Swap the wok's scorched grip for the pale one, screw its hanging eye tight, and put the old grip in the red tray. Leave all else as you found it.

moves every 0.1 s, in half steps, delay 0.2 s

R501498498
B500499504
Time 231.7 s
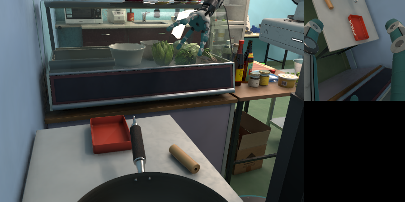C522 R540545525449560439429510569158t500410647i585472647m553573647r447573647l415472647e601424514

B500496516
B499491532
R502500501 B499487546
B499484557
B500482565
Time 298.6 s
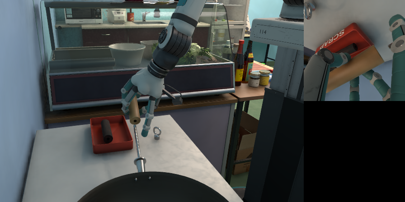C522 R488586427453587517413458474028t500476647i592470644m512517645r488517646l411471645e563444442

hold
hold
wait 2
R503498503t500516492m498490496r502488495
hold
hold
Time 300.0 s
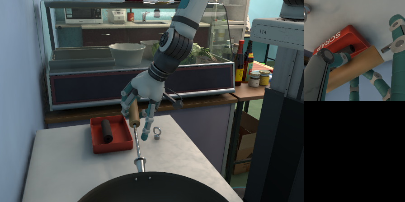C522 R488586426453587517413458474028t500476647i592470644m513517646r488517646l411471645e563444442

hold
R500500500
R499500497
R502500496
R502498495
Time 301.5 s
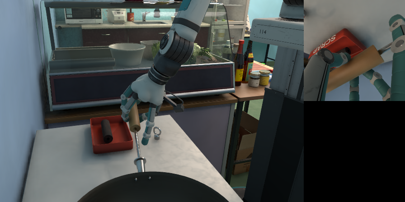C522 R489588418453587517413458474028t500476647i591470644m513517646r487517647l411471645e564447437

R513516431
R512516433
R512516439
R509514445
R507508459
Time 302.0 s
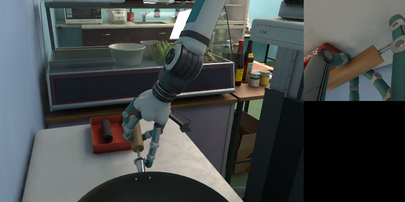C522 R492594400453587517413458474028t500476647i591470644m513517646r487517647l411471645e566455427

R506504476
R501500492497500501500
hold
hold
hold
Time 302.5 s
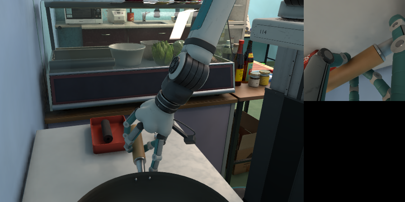C522 R493595393453587516413458474028t500476647i591470644m513517646r487517647l411471645e567458424

R502498501500500500500t500513494i499501500m500494498r501493497
Rt500494503i498501501m511509505r490507504l501500501
Rt500468506i497501501m520524506r478527505l502500501
Rt500445503i496501502m535549502r465550501l503501502
Rt500451498i496501501m527541498r475540499
Rt500469495m520531494r481530494
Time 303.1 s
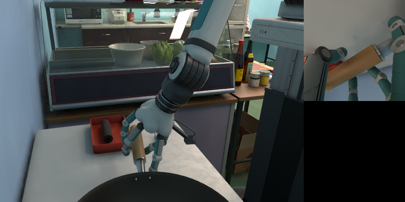C522 R493595393453587516413458474092t500444653i588471646m533541653r467542653l412471646e567458423

Rt500486496m510515495r490515495
Rt500493497m505508497l501500500
Rt500495498
R504492502t500506499i496502500m498498499r501498499l504501500
R511480500t500511500i493503501m496495500r504495500l506502500
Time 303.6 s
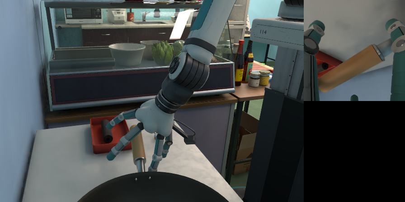C522 R493595393453587517413458474158t500411647i586472646m553572647r447572647l415472647e567458423

R519466497t500511500i491503501m495493500r506492500l509503500
R524454495t500508500i490503500m494492500r506492500l509503500
R526450505501500498500t500506499i490503499m494492499r506492499l510503499
R524452524500500496500t500504499i491503499m494492499r506492499l510503499
R517462545497500492500t500504500i491503500m494492500r506492500l510503500
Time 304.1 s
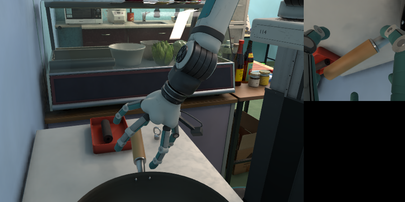C522 R498586392453587517413458474134t500426647i572477647m545561647r456561647l428476647e571450425

R510476561495502491500t500505500i490503500m494492500r506491500l510503500
R504486570496500489500t500507500i489503500m494491500r506491500l510504500
R501490571496500489500t500508500i489503500m493491500r507491500l511504500
R502490569496500489500t500508500i489504500m493491500r507491500l511504500
R502490569498500490500t500508500i489504500m493491500r507491500l511503500
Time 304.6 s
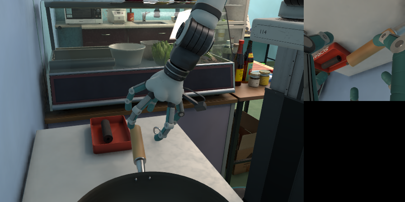C522 R501580407461591513410465475107t500435647i556481647m535548647r465548646l444482647e572440435

R502492569496502489500t500508500i489504500m493491500r507490500l511503500
R503498571497502488500t500508500i489503500m493490500r507490500l511503500
R504504570495500487500t500509500i489503500m493490500r507490500l511504500
R508512567494500484500t500510500i489504500m493490500r507491500l511504500
R511520564494500484500t500511500i489504500m493491500r506491500l511504500
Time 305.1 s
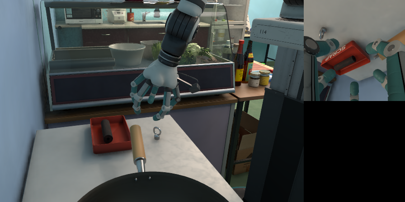C522 R501580425471595510406474477075t500448647i540487647m525534647r476534647l460487647e569435446

R513530560495500482500t500511500i495502500m497496500r503496500l505502500
R513538554493500482500t500511500i496501500m498496500r502497500l504501500
R514544548493500482500t500510500m499498500
R515548540493500482500t500502499i493502498m496494498r504494498l507502498
R515550531495500482500t500501500i499500500m499499500r501499500l501500500
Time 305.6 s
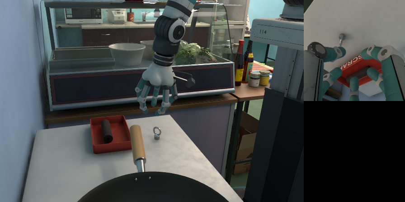C522 R505589440487599504403488478050t500465647i530490647m519526647r481526647l470490647e562439455

R514544524496500485500t500501500
R512536518495500487500t500507499i494502498m496495498r504495498l506502498
R508524512t500501500i501500500m501501500r499501500l499500500
R506510505499500497500t500501500i500501500m500500499r500500499l500501500
Ri504499501m502503501r498503501l496499501
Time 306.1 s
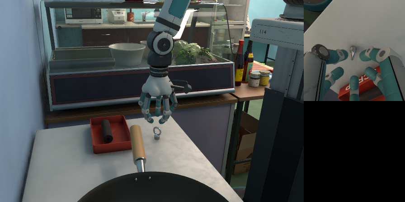C522 R508600446500600500402500479040t500470646i526491645m516522646r484522645l475492645e554447459

hold
Rm501502501
hold
R499502502
R499524502
R501548503
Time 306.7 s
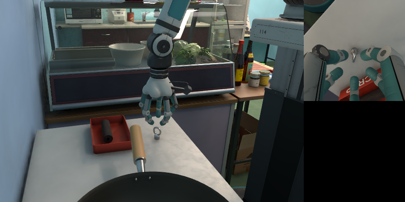C522 R508600446500600500402500479045t500469646i529491646m518525647r482524646l471491646e554447459

R504562502
R502558501
R502534501
hold
hold
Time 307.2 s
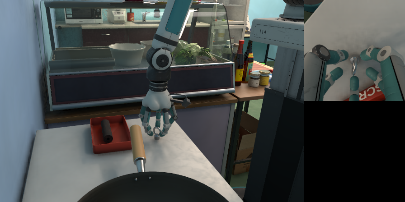C522 R508614446500600500402500479045t500469646i529491646m518525647r482524646l471491646e549458457

hold
R502508501t500501500i499500500m499498500r500499500l501500500
R504514502t500504500i496501500m497496500r502497500l504501500
R504514502m497496500
R504510502t500504500i496501500m497496500r503497500l504501500
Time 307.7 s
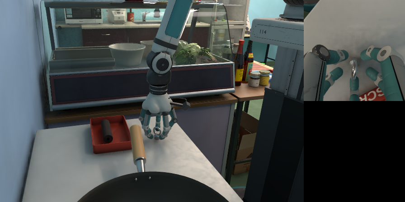C522 R508615446500600500402500479044t500470646i529491646m517524647r482524646l471491646e548459457

Rt500504500i496501500m497496500r503497500l504501500
Rt500504500i496501500m497496500r503497500l504501500
Rt500504500i496502500m497495500r502496500l504501500
Rt500504500i496502500m497495500r502496500l504502500
Rt500504500i495502500m497495499r502496500l504502500
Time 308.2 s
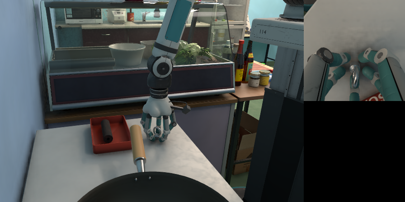C522 R509617446500600500402500479030t500477646i523492647m513518647r486519646l477492646e548461457

Rt500504500i495501500m496495499r503496500l505502500
Rt500504500i495501500m497496500r503496500l505501500
Rt500504500i495501500m497496500r503496500l505501500
Rt500504500i495502500m499500500r503496500l501500500
R501500503t500499500i495502500m500500499r503496500
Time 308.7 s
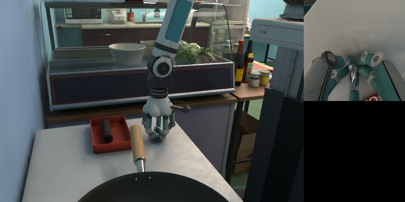C522 R509617446500600500402500479017t500483646i516495647m509512647r490514647l483495647e548460457

Ri494502499r500500499
Rt500504498i496501497m496495497r503496497l506502497
Rt500508497i491503494m493491495r506492494l511504495
hold
R502494501
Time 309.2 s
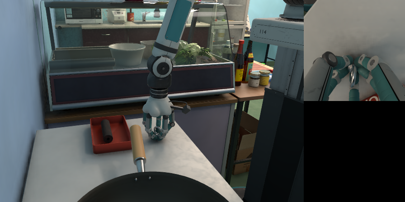C522 R509617446500600500402500479014t500484646i513496647m508511646r491513647l483495647e548461457

R500488500
R498470499496500500500
R496454498490502498500r506491495l511502494
R492448494480502496500
R485452489471502496500
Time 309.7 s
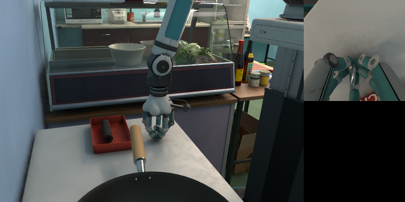C522 R508613446500600498402500479013t500484647i512496646m508511646r491512647l484495647e549456459

R481460489466502494500t500507496i491504494m494491494r506491494l511503494
R480468487464502493500t500508496i490505494m493490494r507490494l513504494
R478474486461502494500t500509495i489505493m492489493r507489493l514504492
R480478487461504494500
R480478487463504495500
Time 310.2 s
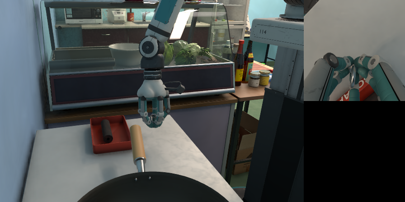C522 R504602442505595470402500481013t500484646i512496646m508510646r491512647l484495647e549453468

R481478485462502496500
R482480486460502496500
R482480486461504494500
R480480487464504493500
R481480485463502495500
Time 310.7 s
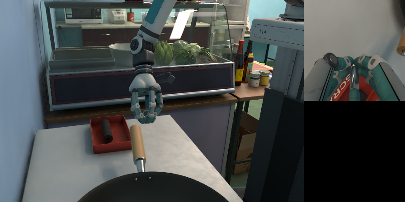C522 R498596437509579439401499484012t500485646i512496646m508510646r491512647l484495647e545460477

R482480486463502495500i490505494
R482480486463504495500
R482482486463504495500
R483482484463504495500
R486486476466502494500
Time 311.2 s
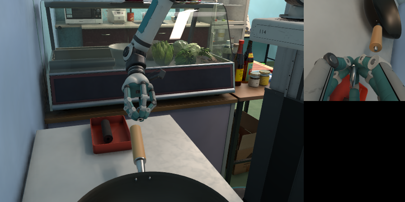C522 R493590432511553416401500487012t500485646i512496646m508510646r491512647l484495647e541473482

R491492470468500494500
R497496477477498497500m491489492r507488493
R500498491i491506495
hold
hold
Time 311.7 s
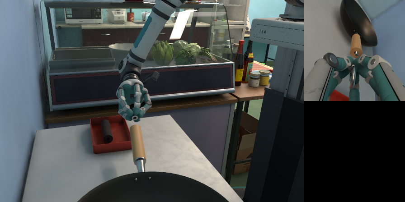C522 R489587425513529405401502487012t500485646i512496646m508510646r491512647l484495647e539485482

hold
hold
R503498499
R503498497
hold
hold
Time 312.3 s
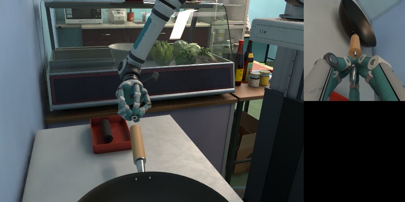C522 R489587425513529405401502487012t500485646i512496647m508510646r491512647l484495647e539485482

hold
R501498498496488540500
R503496497491476579500
R503496497489472594500
R503496497488472595500
R503498497488472595500
